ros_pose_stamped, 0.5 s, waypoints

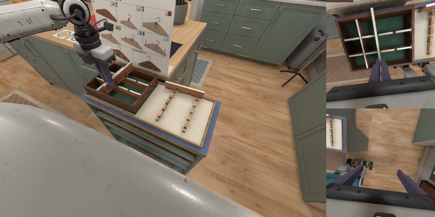R 320 -377 320, 0 0 -100, 0 -100 0, 128. L 394 413 99, 0 0 -100, -1 -100 0, 5. Base. Head 26 54. Camera 136 32 460, 53 26 -81, 43 -90 0
right_pose: {position: {x: 0.3202, y: -0.3772, z: 0.3202}, orientation: {x: -1.000, y: 0.000, z: 0.000, w: 0.001}}
right_gripper: {position: 0.1280}
left_pose: {position: {x: 0.3939, y: 0.4134, z: 0.0990}, orientation: {x: 1.000, y: -0.006, z: 0.000, w: 0.000}}
left_gripper: {position: 0.0053}
base: {forward: 0.0000, left: 0.0000, turn_left: 0.000}
head: {pan: 0.450, tilt: 0.941}

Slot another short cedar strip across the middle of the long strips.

right_pose: {position: {x: 0.3198, y: -0.3771, z: 0.3204}, orientation: {x: -1.000, y: 0.000, z: 0.000, w: 0.000}}
left_pose: {position: {x: 0.3928, y: 0.4125, z: 0.0903}, orientation: {x: 1.000, y: -0.005, z: 0.001, w: 0.000}}
left_gripper: {position: 0.0003}
head: {pan: 0.447, tilt: 0.940}
